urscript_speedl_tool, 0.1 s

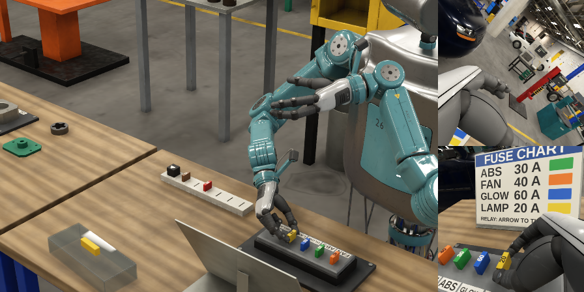R 173 965 1355, 60 64 -48, -63 1 -78, 12, tips 17 27 124, 16 65 125, 7 45 63. L 142 593 1342, -92 10 37, 35 -15 92, 96, tips 15 12 123, 21 -106 124, 4 -106 125. Base. Camera 1035, 0 47 88, 100 0 0

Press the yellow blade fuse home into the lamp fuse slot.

speedl(in_tool([0.027, 0.007, -0.015, 0.00, 0.00, 0.00]), a=5) # right
rq_move(255) # right
set_thumb([-0.010, -0.160, 0.050]) # right
set_index([-0.020, 0.160, 0.050]) # right
set_middle([0.000, 0.000, 0.000]) # right
speedl(in_tool([0.000, 0.000, 0.000, 0.00, 0.00, 0.00]), a=5) # left
rq_move(0) # left
set_thumb([0.000, 0.000, 0.000]) # left
set_index([0.000, 0.000, 0.000]) # left
set_middle([0.000, 0.000, 0.000]) # left
set_base([0.000, 0.000, 0.00])
